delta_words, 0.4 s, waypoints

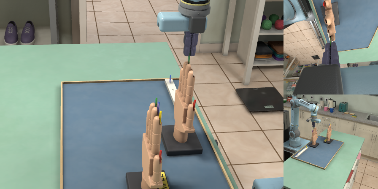R 130 426 929, 0 100 -1, -99 0 -16, 1. Camera 688, 2 51 86, 100 -5 0

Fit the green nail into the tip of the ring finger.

R down 13 tipaway 0 close 1
